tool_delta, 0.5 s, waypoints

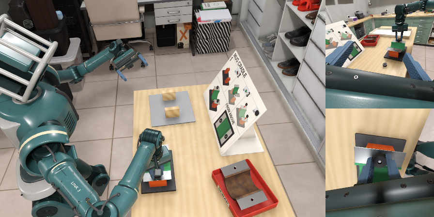R -82 908 596, 0 100 0, -91 0 -41, 27. L -176 733 1035, 51 7 -86, -83 33 -46, 110. Base. Camera 997, -4 69 73, 100 6 0

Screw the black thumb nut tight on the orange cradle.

R501500500500500503519 L500500500 B500500500
